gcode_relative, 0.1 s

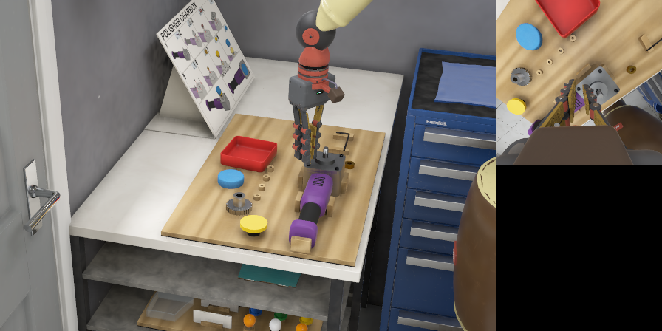R 541 -62 108, 0 0 -100, -68 -74 0, 15. Base. Camera 385 1549 943, 15 -87 -48, -98 -19 2

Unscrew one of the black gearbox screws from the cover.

G91 G1 X0.3 Y-0.1 Z-3.5
